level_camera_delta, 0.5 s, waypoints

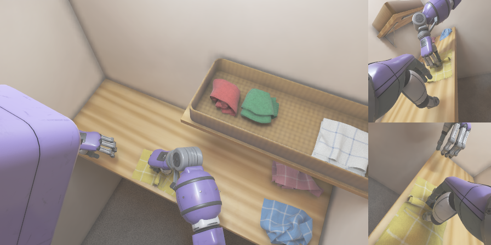R -124 929 327, 2 100 0, -89 2 46, 15, tips 15 32 125, 21 62 126, 4 62 125, -12 62 122. L -319 860 365, 27 96 0, -96 27 0, 47, tips 15 -16 124, 21 -78 125, 4 -78 125, -13 -78 122. Base. Camera 1748, -4 87 49, 100 5 0

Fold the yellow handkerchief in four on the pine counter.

R504501498506500511508t500496500i500504500m500504500r500504500 L500500500500500500499t500500500i500500500m500500500r500501500 B500500500
